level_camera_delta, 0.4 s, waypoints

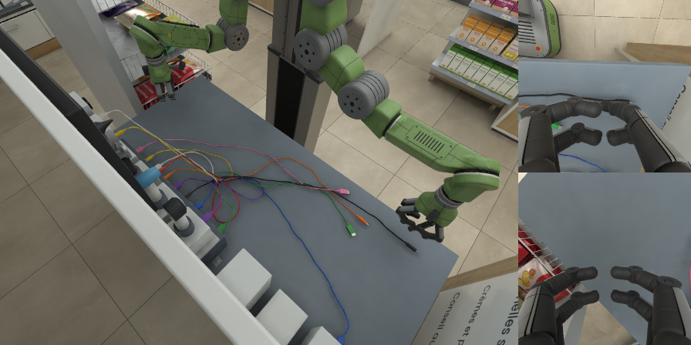R -340 749 799, 0 100 0, 21 0 -98, 15, tips 19 -16 130, 18 16 130, -18 16 131, -18 -16 131. L 447 767 281, -12 98 -12, 73 1 -68, 0, tips 0 0 147, 18 -11 108, -18 -11 108, -18 11 108. Base. Camera 821, 0 85 52, 100 -1 0

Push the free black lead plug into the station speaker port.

R499500500500500500499t500500500i500500500m500500500r500499500 L505503501499500500501i500500500m500500500r500500500 B500500500
